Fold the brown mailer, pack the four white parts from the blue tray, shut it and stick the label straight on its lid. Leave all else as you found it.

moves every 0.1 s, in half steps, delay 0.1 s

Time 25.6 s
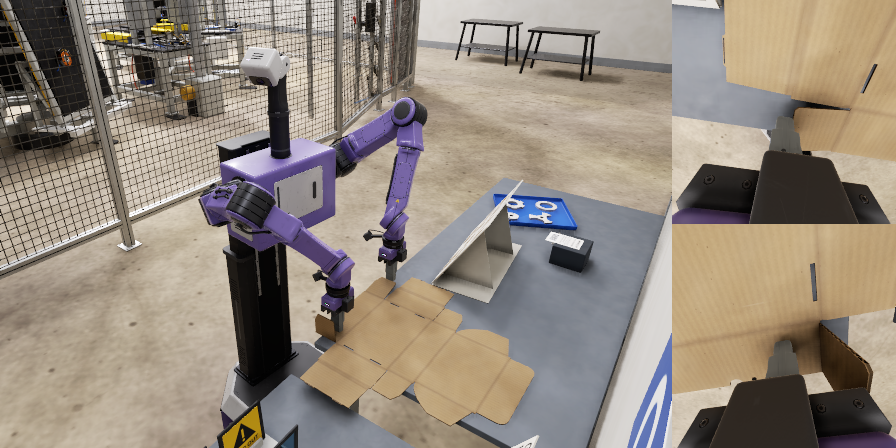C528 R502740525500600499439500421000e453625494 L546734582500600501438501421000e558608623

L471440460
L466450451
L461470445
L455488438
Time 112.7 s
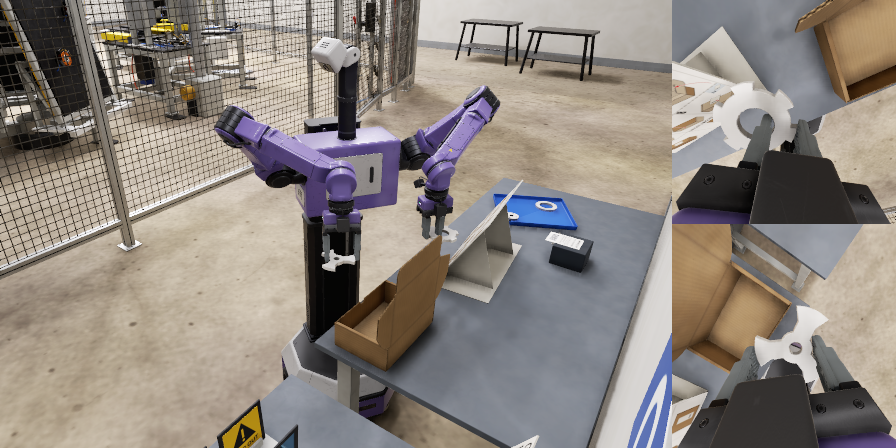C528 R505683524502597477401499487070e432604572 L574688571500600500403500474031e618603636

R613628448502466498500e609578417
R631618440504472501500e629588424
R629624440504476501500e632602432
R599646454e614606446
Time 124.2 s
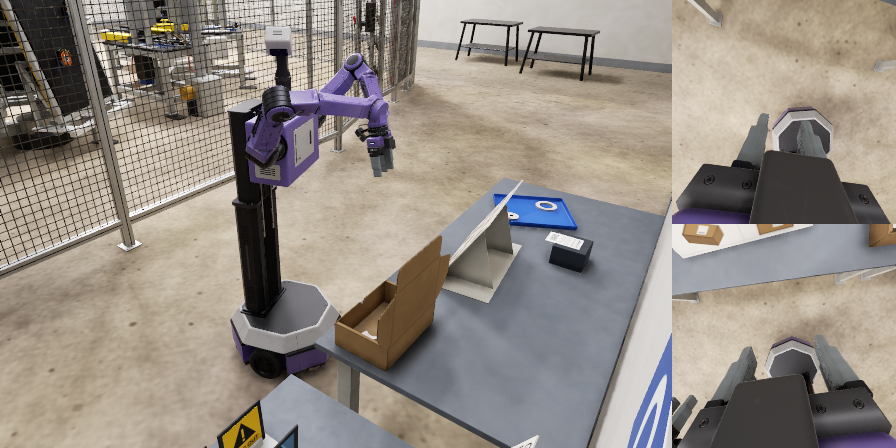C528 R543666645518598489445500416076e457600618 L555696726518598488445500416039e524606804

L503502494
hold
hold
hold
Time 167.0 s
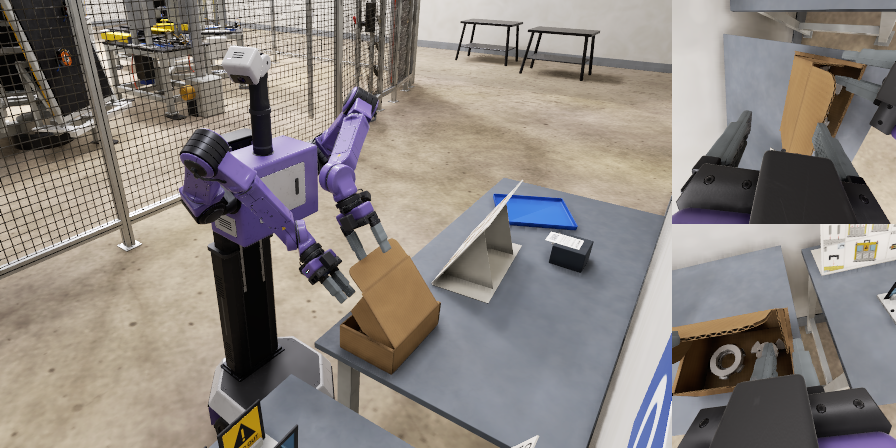C528 R509697506565557450438500421024e426600513 L526671517545582464436557551080e520599614

hold
R486500454519490508493e424512466
R475504414540478517486e368524447
R478508390552470519500e371520453
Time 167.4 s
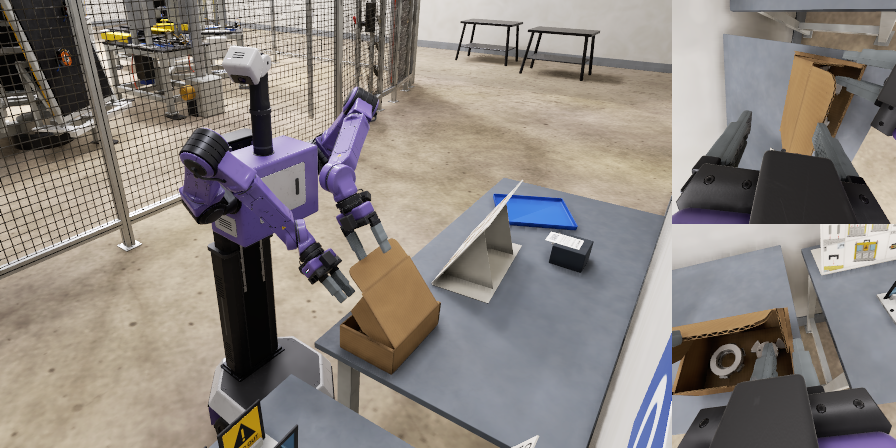C528 R508697504564560452439501420010e419601510 L526671517544582464436557551080e520599614

R491516398555468515500e450494498
R509516410551472511500e554462553
R541520416547476508500e645462581
R579530417546478506500e693504567
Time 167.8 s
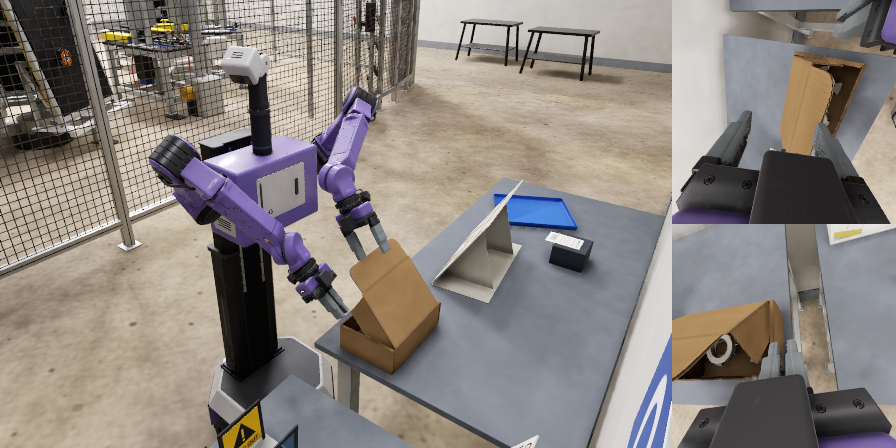C528 R506700490563575478450517415010e412601509 L526671517545582465436557552080e520599614

R611544421548478506497e702564530
R633556424550478504500
R639568439550478506495
R638576459546482506500
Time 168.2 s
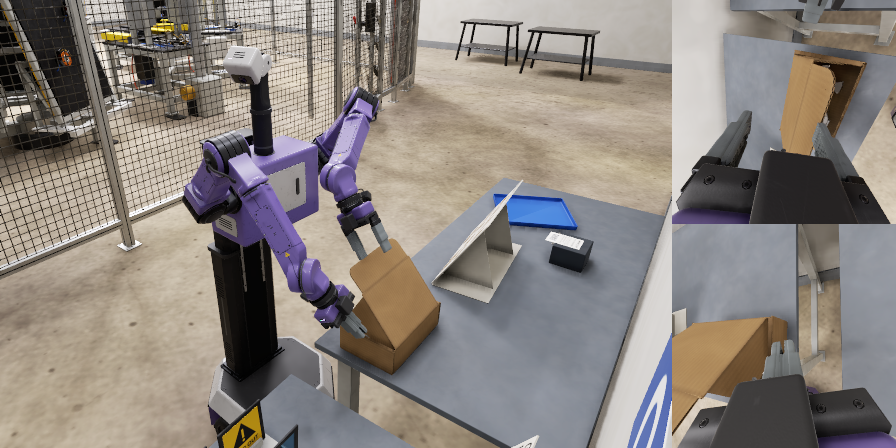C528 R519705477561579503458536416004e441605516 L527671517545582464436557551080e520599614

R633580499538486505500
R625582548526492503500
R602572573
R567550563
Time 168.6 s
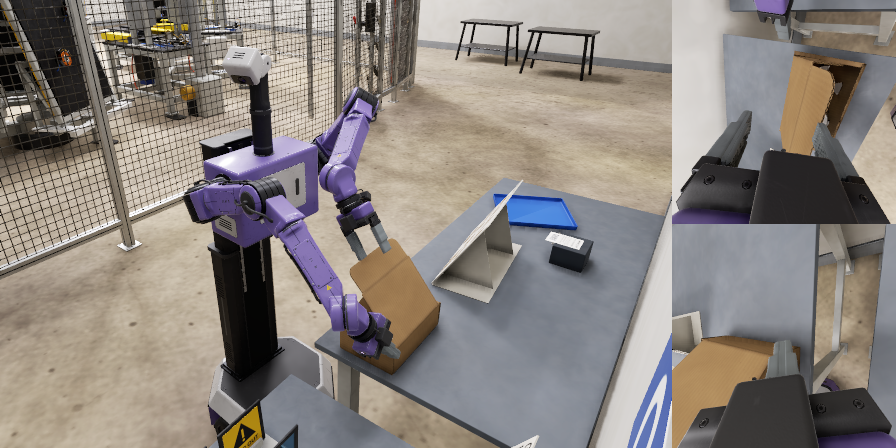C528 R542718474557578526465552422000e461635513 L526671517545582465436557551080e520599614

R534528537502500498500
hold
hold
hold
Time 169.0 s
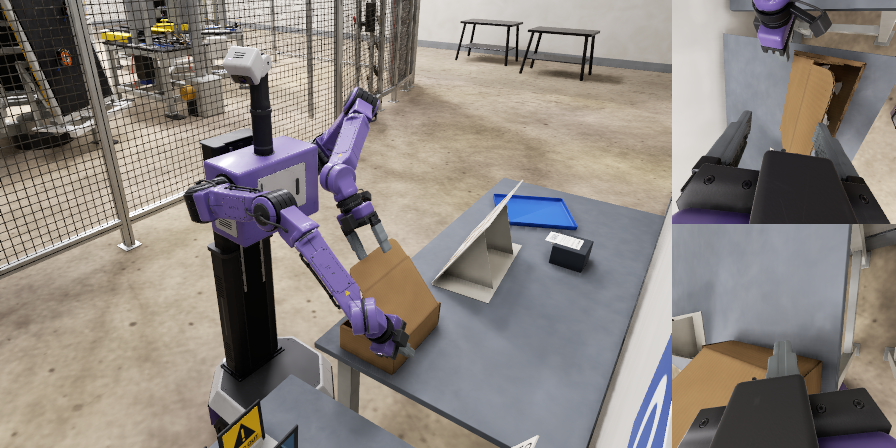C528 R548722481557577528465554423000e463638515 L526671517545582464436557551080e520599614

hold
hold
R497504512
R493508521
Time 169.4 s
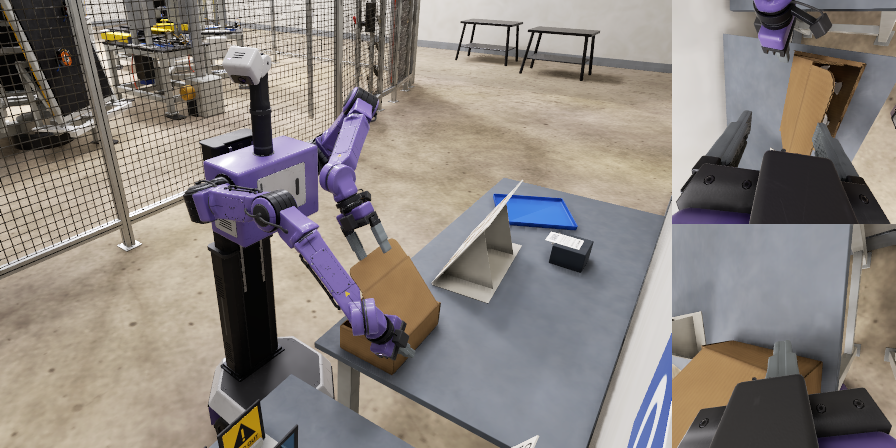C528 R548723481557577528465554423000e463638515 L526671517545582464436557551080e520599614

R491508525
R491506521 L500504498
L498516500498498500500
L494532501500496500500e500506488
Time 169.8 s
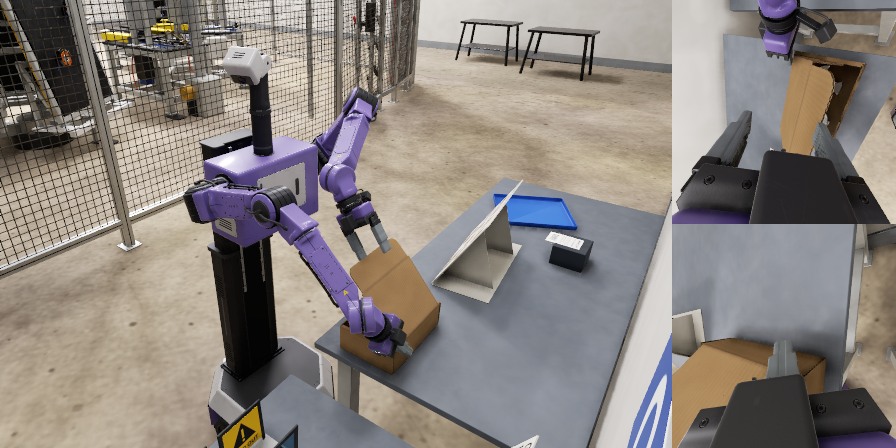C528 R547724484557577528465554423000e463635515 L526671517545582464436557551080e520599614

L487556506503496504500e502512482
L485578510507498509500e509522477
L487596506510500513500e516532472
L496610499512500516500e523544465
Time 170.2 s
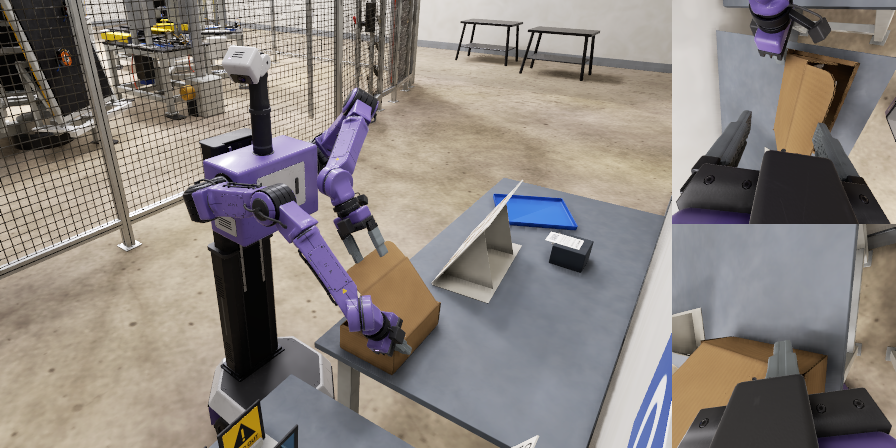C528 R546723484558577527465553423000e463635515 L524676519543584467434555551081e520600613

L507610491512500518500e527552461
L511604489514498518495e531560460
L511594489515498522500
L511584491517500524492
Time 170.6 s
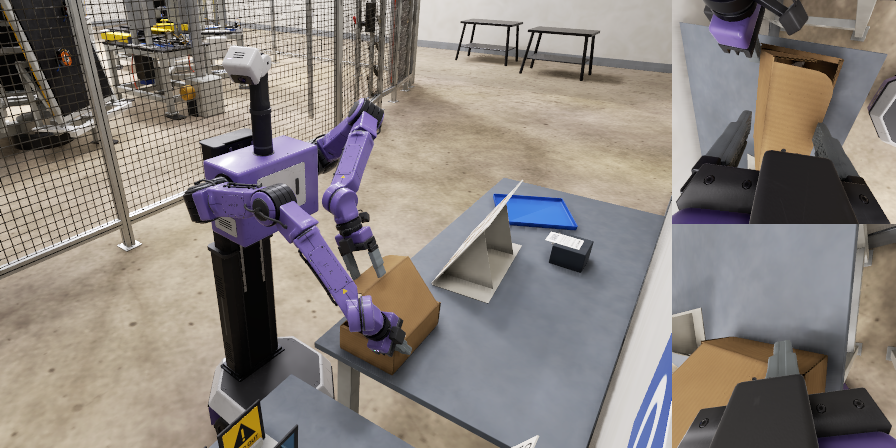C528 R546723484558577528465554423000e463634516 L523691519535590473429544555076e524607607

L509572491507500511500
L509560491495500493492
L509548493486500482500
L507540495484500480500
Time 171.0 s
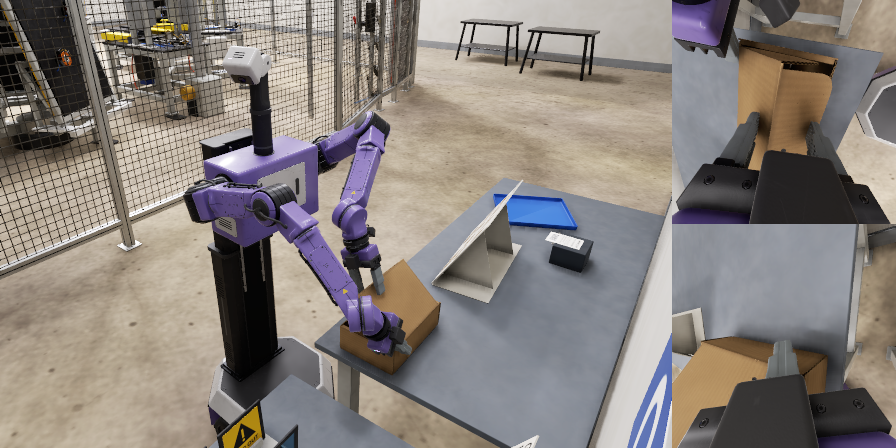C528 R546723484557577528465554423000e463634516 L525702517528594478426535557062e527615603

L507526495488500484500
hold
L504508499
hold
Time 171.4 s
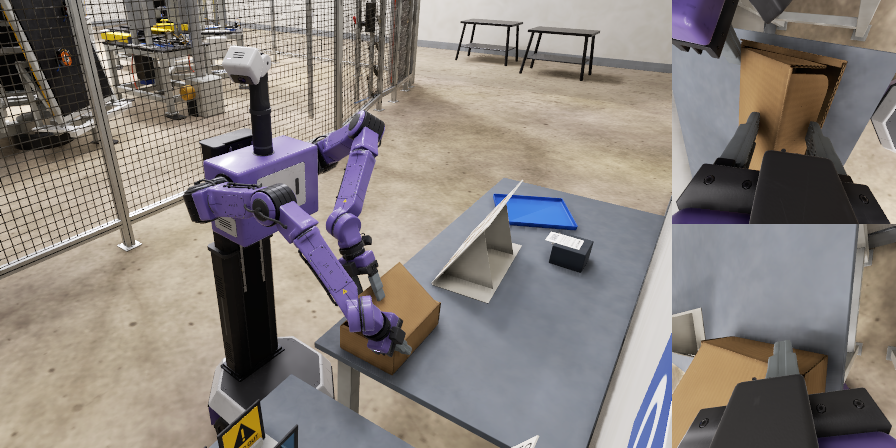C528 R546723484558577528465554423000e463634516 L525707517536589472429545554061e523614601

hold
hold
L504510499497500496495
L506518499495500493490
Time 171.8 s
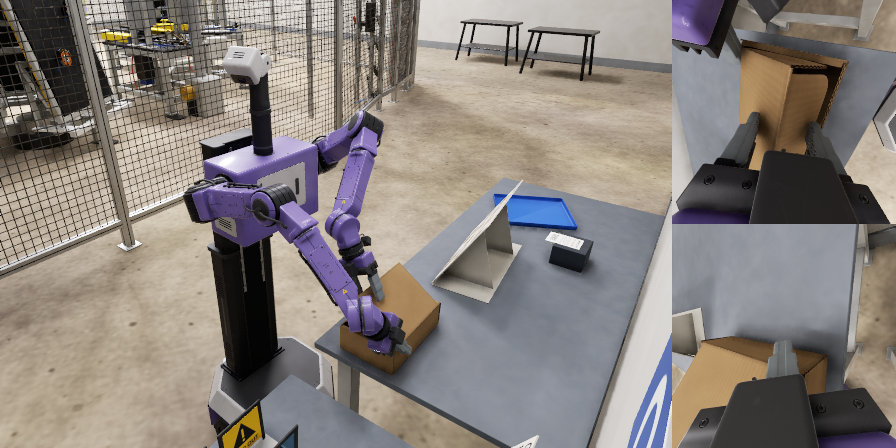C528 R546723484558577528465554423000e463634516 L525708517536589472430546554061e523613601

L504528501491500489496
L502532502492500487500e476502485
L500534502492500487500e480506483
L500532502491500489500e488508486
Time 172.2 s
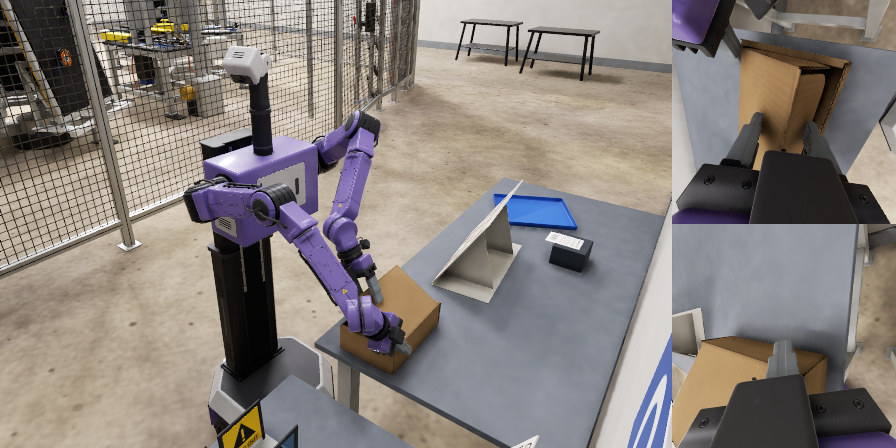C528 R546723484558577528465554423000e463634516 L525710517540586469432551552054e520613599

L500524502e493508489
Le497506494
hold
hold
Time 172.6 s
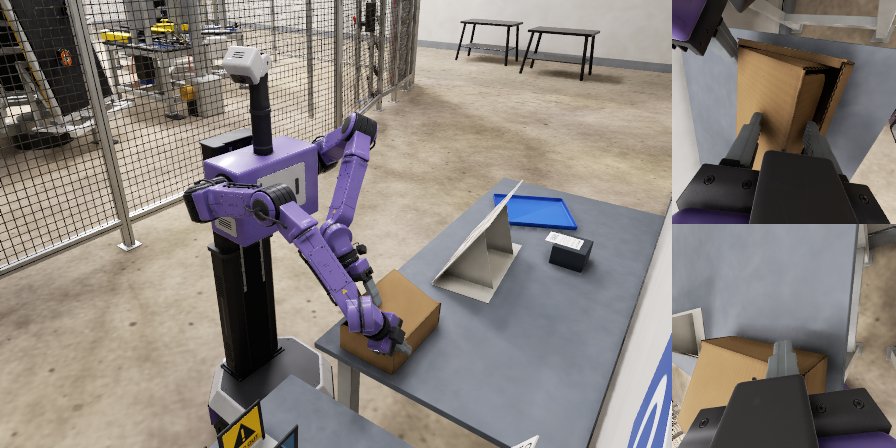C528 R546723484558577528465554423000e463634516 L525714518544583465435556550055e518614598

L504504499500500500500
hold
hold
L500508502514500518495
L495510505528500534505
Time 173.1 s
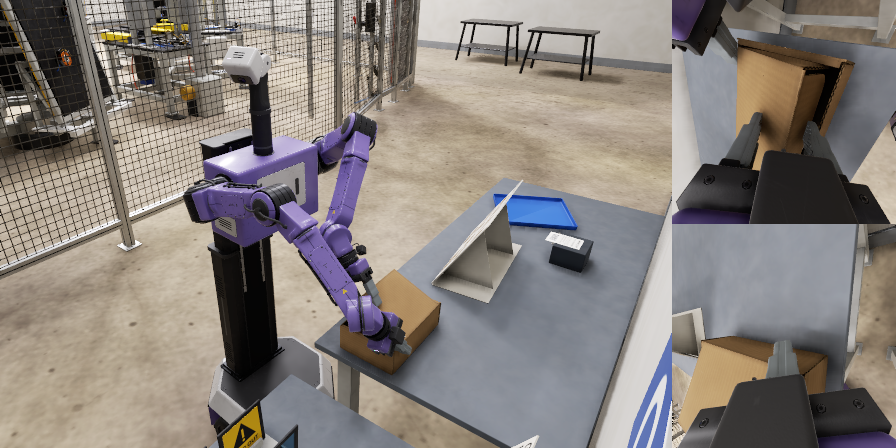C528 R546723485558577528465554423000e463634516 L525714518544583466434556551054e519614598

L491516511540500549500e585562515
L486520512541502556500
L486526512538502551500
L489532511531502542500
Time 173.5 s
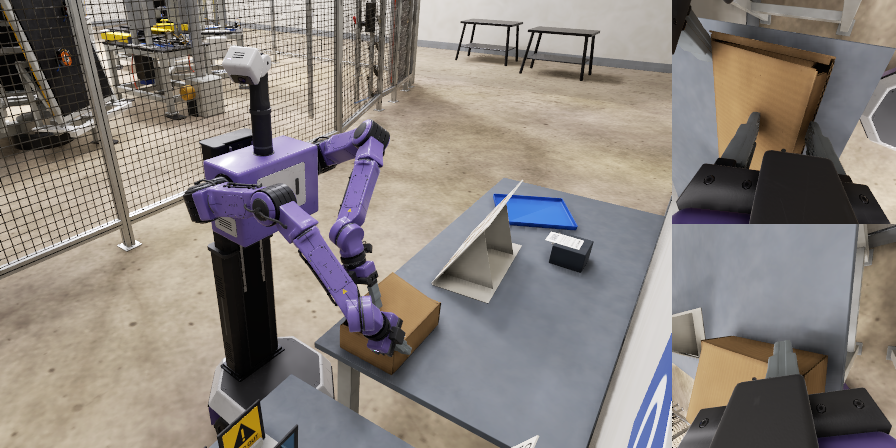C528 R546723485557577528465554423000e463634516 L523716519525595481425531558060e527620599

R500502500 L491534507523500529500
L494532503514500520500
L496530501
L498526502
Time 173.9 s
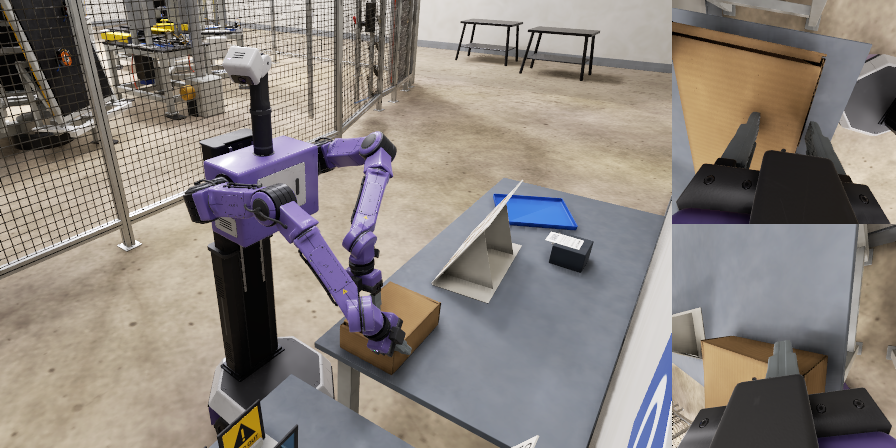C528 R546723485557577528465554423000e463634516 L522720520510599492422513561060e533629598

L498520502502500502500
hold
hold
hold
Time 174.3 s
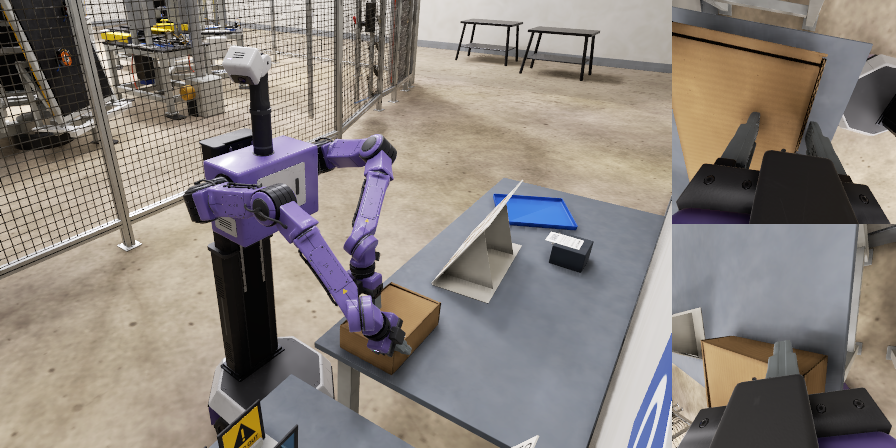C528 R546723485557577528465554423000e463634516 L522722520509599493422512561060e533631598

L498502500
R499496496 L498494500
R491472477498500502500 L498488500
R478440455494502501510 L502476502500502502497
R454414448484508502507 L516444514496504499500e520466535
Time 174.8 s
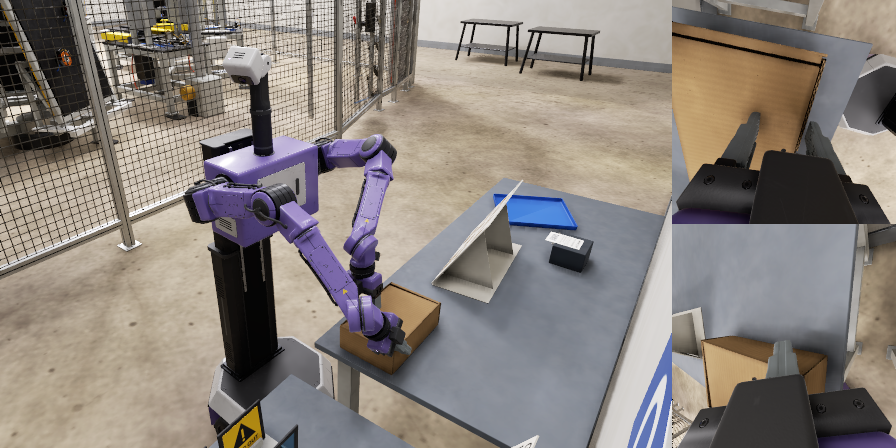C528 R546723484557577528465554423000e463634516 L522722520509599493422511561060e533631598

R431400453473512505500 L534412533488508498497e538442567
R413398467465516506506 L565410561476514495500e565432611
R404398476459516507509 L592428588465520492496e582438649
R400400481457518507500 L611452607459524491500e592460681
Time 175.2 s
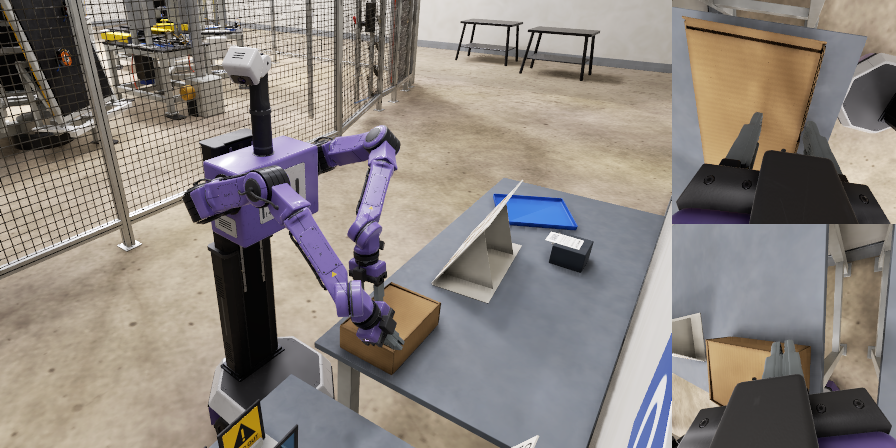C528 R538710476557580517461545420008e458620519 L526712523509599488424515563054e537624605

R403406484459516509500 L619466614455528490497e589484703
R425432486469514506500 L620470616455528490500e579512720
R453460492481508506500 L618472616453530490497e562540728
R478484495 L618472618453528490500e543570735
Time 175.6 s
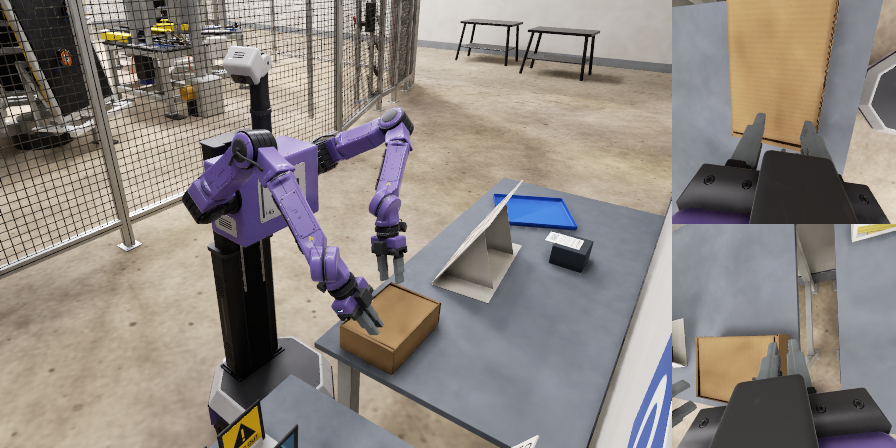C528 R524696474555583495452526416013e450602531 L544706539511593465434533567047e551619634

L620474616453528490496e519594734
L620474618453528488500e493616727
L620472618453528488497
L620470620453526488500
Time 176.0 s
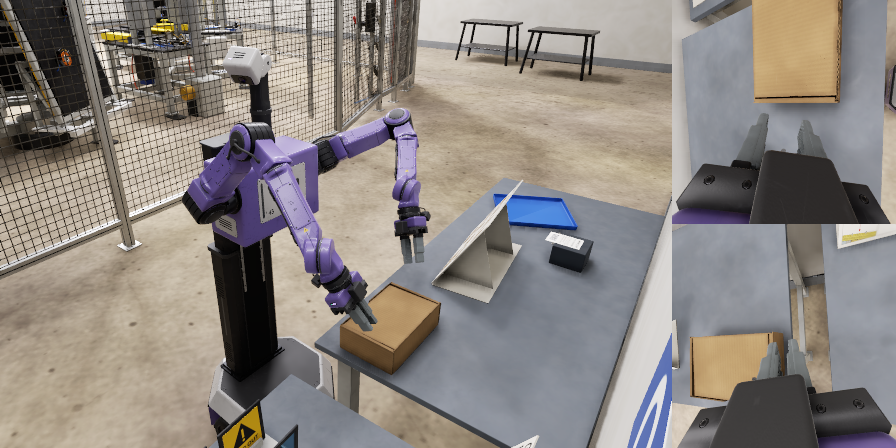C528 R521694473554584491451522416013e449600533 L562701557508581442446553566040e556631668

L622470620453526488496
L624470623451526488500
L624468623451528488497
R500500500 L623468624451528486500
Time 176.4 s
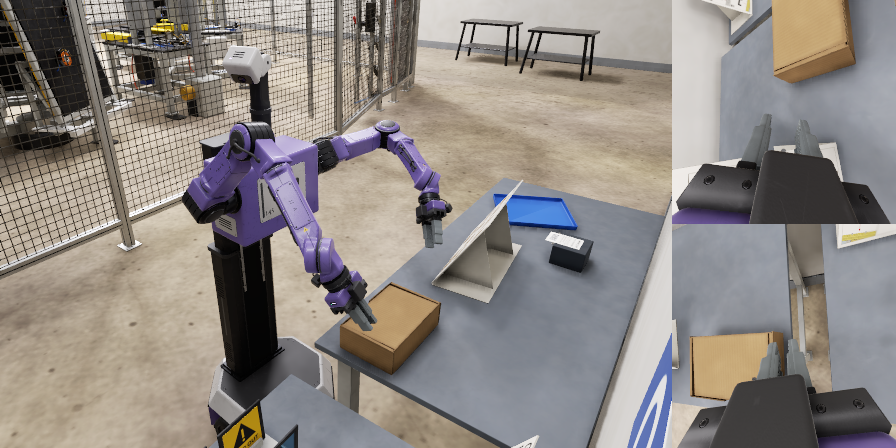C528 R521694473554584491451522416013e450600533 L579697574503565424458570558033e548649694

L616466618453528486500
L586472587463520489500
hold
hold
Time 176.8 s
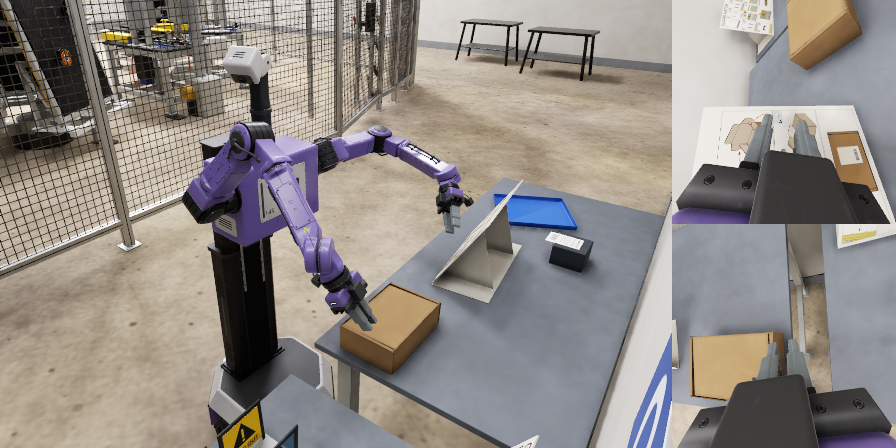C528 R521693473554584491451522416013e450600533 L598692594494544410470585544030e542655701

L505496505
hold
hold
hold
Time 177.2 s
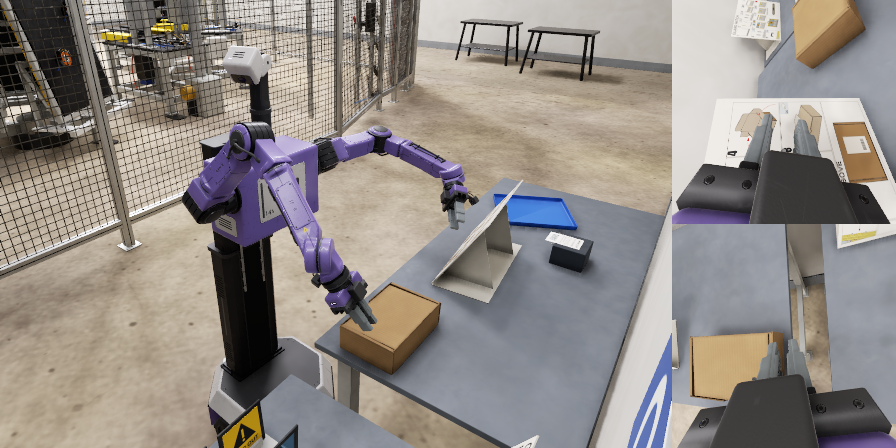C528 R521694473554584491451522416013e450600533 L600691595493541409472587541030e542655701

hold
R502502500
R504504499496496498500
R510508499493494495500
R516514498487490490500
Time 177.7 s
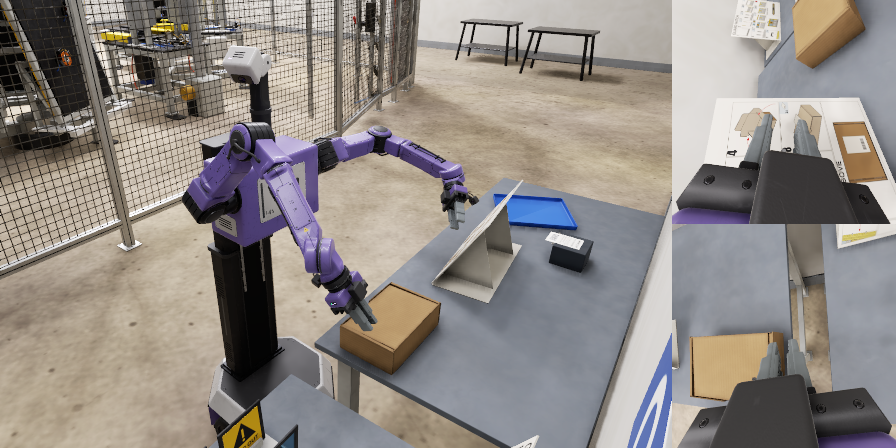C528 R522694473554584491451522416013e450600533 L600691595493541409471586541030e542655701

R522518501481486488500
R526522499475484487500e477508461
R528524500469484488500
R526526499465486492500
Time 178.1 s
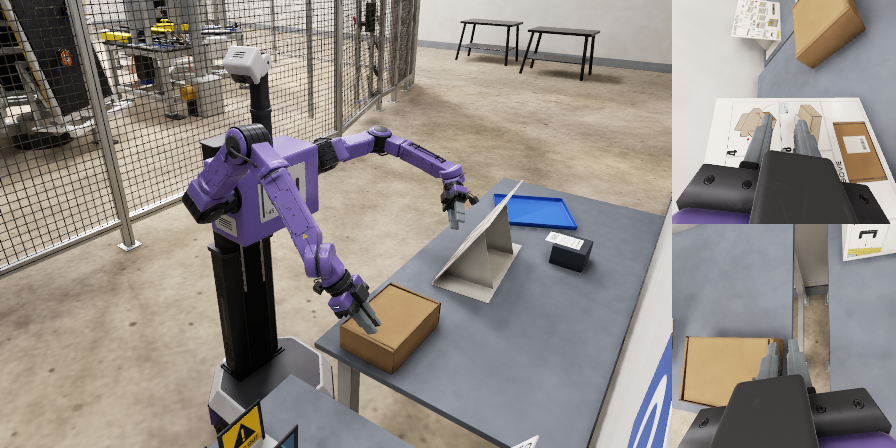C528 R524696473559580487457518411013e447600528 L600691595493541409471586541030e542655701

R520526501460486497500
R510526501457486505500
R498522504456486513500e447522429
R485522510459486523500e441526426
